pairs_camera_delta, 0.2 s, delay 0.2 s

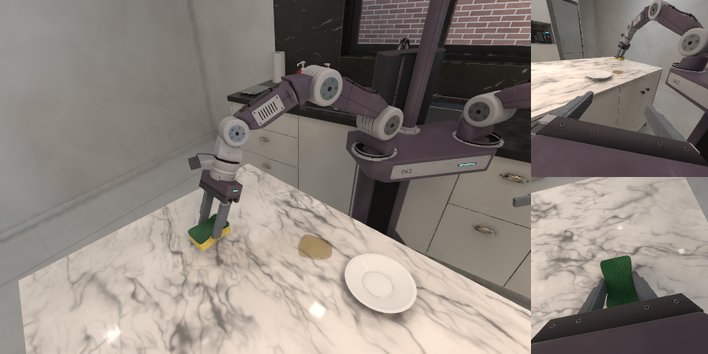R -147 134 675, -27 93 24, -70 -36 61, 52. L 650 89 605, -95 23 22, 11 -42 90, 110. Camera 548, -7 -83 -55

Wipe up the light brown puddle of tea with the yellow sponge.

R: position x=+60 y=+0 z=-7 rotation rx=-1.2 ry=-13.2 rz=-9.9 grip=-1 | L: position x=-1 y=+0 z=+0 rotation rx=-0.1 ry=+0.0 rz=+0.0
